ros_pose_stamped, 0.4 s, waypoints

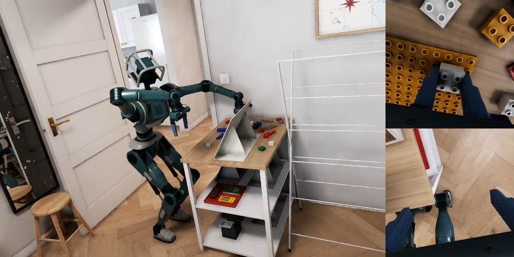R 409 -255 998, 0 0 -100, 0 -100 0, 110. L 512 438 789, -1 1 -100, 9 -100 -1, 30. Base. Camera 1277 -1538 1531, -49 81 -33, 87 47 -17
right_pose: {position: {x: 0.4092, y: -0.2548, z: 0.9976}, orientation: {x: -1.000, y: 0.001, z: -0.001, w: 0.000}}
right_gripper: {position: 0.1100}
left_pose: {position: {x: 0.5122, y: 0.4381, z: 0.7894}, orientation: {x: -0.999, y: -0.047, z: 0.005, w: 0.004}}
left_gripper: {position: 0.0303}
base: {forward: 0.0000, left: 0.0000, turn_left: 0.000}

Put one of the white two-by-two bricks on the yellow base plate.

right_pose: {position: {x: 0.4094, y: -0.2548, z: 0.9973}, orientation: {x: -1.000, y: 0.001, z: -0.001, w: 0.000}}
left_pose: {position: {x: 0.5127, y: 0.4387, z: 0.7873}, orientation: {x: -0.999, y: -0.041, z: 0.005, w: 0.004}}
left_gripper: {position: 0.0000}
base: {forward: -0.0001, left: 0.0003, turn_left: 0.000}
